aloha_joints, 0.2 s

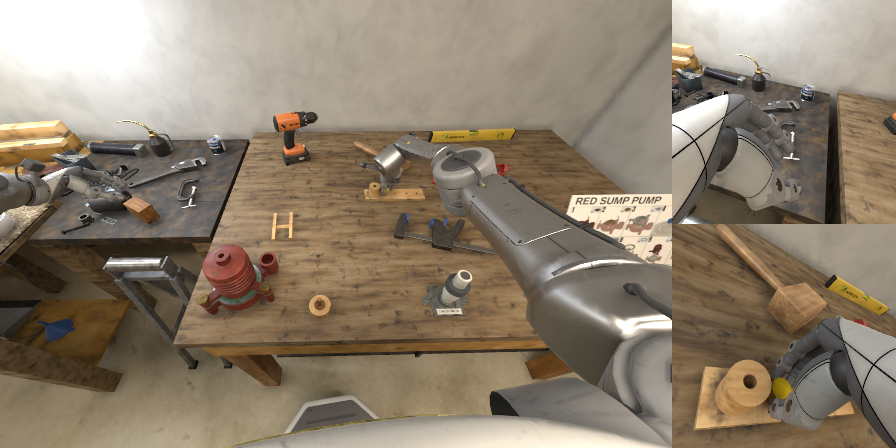R joints 73 27 -100 20 -100 42 -119, 849 -311 37, 0 0 -100, 81 -59 0, 20, tips 15 32 134, 26 68 136, 7 68 135, -11 44 70. L joints 41 80 -57 69 -50 25 -172, 717 511 241, 27 -58 -76, -91 -42 0, 31, tips 15 -27 134, 25 -74 135, 7 -74 135, -11 -44 71. Torso joints 896. Base. Camera 135 -8 692, 65 -9 -76, -14 -99 0
[0.713, 1.404, -0.998, 1.208, -0.865, 0.440, -3.000, 0.30, 0.015, -0.027, 0.134, 0.025, -0.074, 0.135, 0.007, -0.074, 0.135, -0.011, -0.044, 0.071, 1.267, 0.475, -1.751, 0.350, -1.744, 0.741, -2.081, 0.19, 0.015, 0.032, 0.134, 0.026, 0.068, 0.136, 0.007, 0.068, 0.135, -0.011, 0.044, 0.070, 0.896, 0.000, 0.000, 0.000]

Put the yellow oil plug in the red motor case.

[0.713, 1.404, -0.998, 1.209, -0.865, 0.440, -3.000, 0.30, 0.015, -0.027, 0.134, 0.025, -0.074, 0.135, 0.008, -0.074, 0.136, -0.011, -0.044, 0.070, 1.267, 0.475, -1.751, 0.351, -1.745, 0.741, -2.080, 0.04, 0.017, 0.052, 0.128, 0.024, 0.057, 0.133, 0.006, 0.061, 0.132, -0.011, 0.044, 0.067, 0.896, 0.000, 0.000, 0.000]
